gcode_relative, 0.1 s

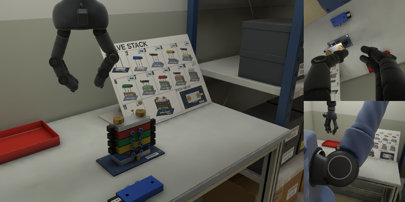R 662 -35 244, 1 0 -100, 60 80 1, 34, tips 0 -29 176, 15 27 178, -15 27 178. Base. Camera 152 331 427, 61 -71 -36, -76 -65 0

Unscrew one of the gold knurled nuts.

G91 G1 X-6.0 Y-21.7 Z7.4 A0.1 B-0.1 C-9.4 S33.7
